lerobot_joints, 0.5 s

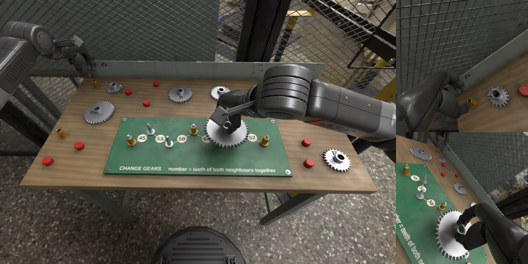R joints 74 41 -67 131 53 -89 59, 405 -80 94, 0 -1 -100, 92 39 0, 18, tips 16 30 124, 24 62 125, 7 65 126, -10 42 56, -22 41 51. L joints 76 46 -59 58 64 -56 10, 684 410 66, 9 -1 -100, -100 -1 -9, 26, tips 15 -26 124, 24 -67 125, 6 -68 125, -10 -40 66, -21 -39 60. Torso joints 264. Base. Head 0 50. Camera 102 1 482, 59 0 -81, 0 -100 0
{"right_j1.pos": 74.3, "right_j2.pos": 40.5, "right_j3.pos": -66.6, "right_j4.pos": 131.3, "right_j5.pos": 52.6, "right_j6.pos": -89.5, "right_j7.pos": 58.7, "right_grip.pos": 19, "right_thumb_x.pos": 16.2, "right_thumb_y.pos": 30.2, "right_thumb_z.pos": 123.8, "right_index_x.pos": 24.0, "right_index_y.pos": 62.5, "right_index_z.pos": 125.3, "right_middle_x.pos": 7.1, "right_middle_y.pos": 64.7, "right_middle_z.pos": 125.7, "right_ring_x.pos": -10.0, "right_ring_y.pos": 42.4, "right_ring_z.pos": 55.9, "right_little_x.pos": -22.1, "right_little_y.pos": 41.5, "right_little_z.pos": 50.6, "left_j1.pos": 75.8, "left_j2.pos": 46.1, "left_j3.pos": -59.2, "left_j4.pos": 58.5, "left_j5.pos": 64.2, "left_j6.pos": -56.4, "left_j7.pos": 9.8, "left_grip.pos": 27, "left_thumb_x.pos": 15.0, "left_thumb_y.pos": -26.1, "left_thumb_z.pos": 123.9, "left_index_x.pos": 24.1, "left_index_y.pos": -67.2, "left_index_z.pos": 125.3, "left_middle_x.pos": 6.2, "left_middle_y.pos": -67.6, "left_middle_z.pos": 124.9, "left_ring_x.pos": -9.7, "left_ring_y.pos": -39.8, "left_ring_z.pos": 65.8, "left_little_x.pos": -21.1, "left_little_y.pos": -38.7, "left_little_z.pos": 60.0, "t1.pos": 264.1, "forward.pos": 0.0, "left.pos": 0.0, "turn_left.pos": 0.0, "pan.pos": -0.1, "tilt.pos": 50.4}

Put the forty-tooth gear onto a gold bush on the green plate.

{"right_j1.pos": 72.8, "right_j2.pos": 39.0, "right_j3.pos": -68.2, "right_j4.pos": 132.0, "right_j5.pos": 50.0, "right_j6.pos": -89.2, "right_j7.pos": 59.6, "right_grip.pos": 4, "right_thumb_x.pos": 18.2, "right_thumb_y.pos": 63.2, "right_thumb_z.pos": 109.8, "right_index_x.pos": 20.8, "right_index_y.pos": 44.6, "right_index_z.pos": 118.5, "right_middle_x.pos": 5.1, "right_middle_y.pos": 44.7, "right_middle_z.pos": 115.7, "right_ring_x.pos": -10.1, "right_ring_y.pos": 42.6, "right_ring_z.pos": 55.7, "right_little_x.pos": -21.8, "right_little_y.pos": 41.5, "right_little_z.pos": 50.5, "left_j1.pos": 74.0, "left_j2.pos": 44.9, "left_j3.pos": -59.5, "left_j4.pos": 55.1, "left_j5.pos": 63.7, "left_j6.pos": -53.0, "left_j7.pos": 8.9, "left_grip.pos": 27, "left_thumb_x.pos": 15.0, "left_thumb_y.pos": -25.6, "left_thumb_z.pos": 123.9, "left_index_x.pos": 24.1, "left_index_y.pos": -67.1, "left_index_z.pos": 125.3, "left_middle_x.pos": 6.1, "left_middle_y.pos": -67.7, "left_middle_z.pos": 124.8, "left_ring_x.pos": -9.8, "left_ring_y.pos": -39.8, "left_ring_z.pos": 65.7, "left_little_x.pos": -20.8, "left_little_y.pos": -38.6, "left_little_z.pos": 60.0, "t1.pos": 264.8, "forward.pos": -0.1, "left.pos": 0.2, "turn_left.pos": 0.0, "pan.pos": -0.1, "tilt.pos": 50.3}
